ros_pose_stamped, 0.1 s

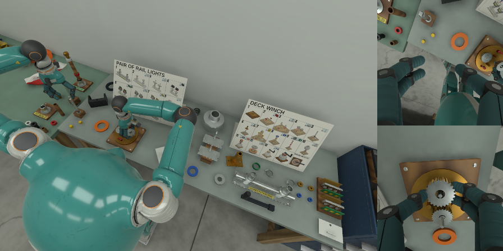R 350 99 71, 1 -1 -100, -100 1 -1, 32, tips 0 -26 145, 12 24 147, -12 22 146. L 310 378 264, 1 0 -100, 42 -91 0, 48, tips 0 33 146, 12 -32 147, -12 -32 146. Base. Camera -61 -318 954, 54 14 -83, 36 -93 9
right_pose: {position: {x: 0.3501, y: 0.0986, z: 0.0713}, orientation: {x: -0.704, y: 0.710, z: -0.008, w: 0.001}}
right_gripper: {position: 0.0323}
right_thumb: {thumb_x: 0.0000, thumb_y: -0.0260, thumb_z: 0.1452}
right_index: {index_x: 0.0115, index_y: 0.0243, index_z: 0.1468}
right_middle: {middle_x: -0.0115, middle_y: 0.0224, middle_z: 0.1461}
left_pose: {position: {x: 0.3098, y: 0.3776, z: 0.2638}, orientation: {x: 0.976, y: 0.216, z: 0.004, w: 0.001}}
left_gripper: {position: 0.0479}
left_thumb: {thumb_x: 0.0000, thumb_y: 0.0330, thumb_z: 0.1458}
left_index: {index_x: 0.0115, index_y: -0.0319, index_z: 0.1470}
left_middle: {middle_x: -0.0115, middle_y: -0.0320, middle_z: 0.1464}
base: {forward: 0.0000, left: 0.0000, turn_left: 0.000}

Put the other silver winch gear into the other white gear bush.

right_pose: {position: {x: 0.3499, y: 0.0999, z: 0.0712}, orientation: {x: -0.704, y: 0.710, z: -0.025, w: -0.011}}
right_gripper: {position: 0.0172}
right_thumb: {thumb_x: 0.0000, thumb_y: -0.0154, thumb_z: 0.1423}
right_index: {index_x: 0.0115, index_y: 0.0153, index_z: 0.1446}
right_middle: {middle_x: -0.0115, middle_y: 0.0157, middle_z: 0.1443}
left_pose: {position: {x: 0.3096, y: 0.3778, z: 0.2636}, orientation: {x: 0.976, y: 0.216, z: 0.004, w: 0.001}}
left_gripper: {position: 0.0487}
left_thumb: {thumb_x: 0.0000, thumb_y: 0.0338, thumb_z: 0.1458}
left_index: {index_x: 0.0115, index_y: -0.0321, index_z: 0.1470}
left_middle: {middle_x: -0.0115, middle_y: -0.0314, middle_z: 0.1463}
base: {forward: 0.0002, left: 0.0000, turn_left: 0.000}
